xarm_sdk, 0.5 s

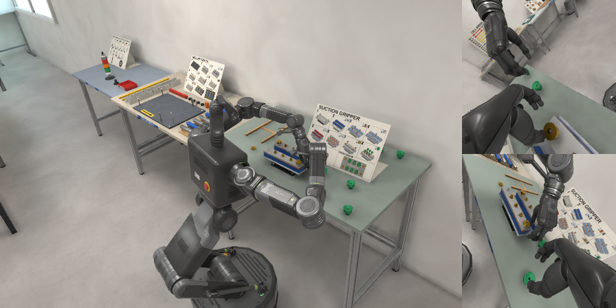R 380 -261 1002, 0 0 -100, 70 71 0, 47, tips 15 16 125, 24 77 126, 6 77 126, -10 40 66, -21 39 59. L 434 -127 954, 0 0 -100, 17 98 0, 44, tips 4 -14 124, 24 -73 125, 6 -73 125, -10 -40 66, -22 -40 59. Base. Camera -578 -1288 2066, 39 74 -55, 85 -52 -11
right.set_servo_cartesian([379.8, -260.7, 1002.4, -179.8, -0.2, 135.4])
right.set_gripper_position(412)
right.move_thumb(15.4, 15.7, 124.9)
right.move_index(23.8, 77.2, 125.6)
right.move_middle(5.8, 77.4, 125.6)
right.move_ring(-9.9, 40.0, 66.1)
right.move_little(-21.1, 39.0, 59.4)
left.set_servo_cartesian([434.2, -126.9, 953.5, 180.0, 0.2, 170.1])
left.set_gripper_position(389)
left.move_thumb(3.6, -13.8, 123.7)
left.move_index(23.6, -72.6, 125.4)
left.move_middle(6.2, -72.8, 125.1)
left.move_ring(-9.8, -40.0, 65.8)
left.move_little(-21.5, -39.5, 59.1)
base.move(0.0, 0.0, 0.0)

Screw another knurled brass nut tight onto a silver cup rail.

right.set_servo_cartesian([377.8, -261.1, 1003.0, -179.9, -0.1, 135.4])
right.set_gripper_position(414)
right.move_thumb(15.3, 15.1, 124.6)
right.move_index(23.7, 76.9, 125.9)
right.move_middle(5.8, 77.5, 125.7)
right.move_ring(-10.0, 40.0, 65.9)
right.move_little(-20.8, 39.0, 59.4)
left.set_servo_cartesian([416.8, -112.3, 953.7, 180.0, -0.1, 170.1])
left.set_gripper_position(279)
left.move_thumb(23.4, -25.4, 123.6)
left.move_index(23.6, -72.3, 125.6)
left.move_middle(6.2, -72.9, 125.0)
left.move_ring(-9.9, -39.9, 65.8)
left.move_little(-21.3, -39.5, 58.8)
base.move(-0.3, -0.3, 0.0)
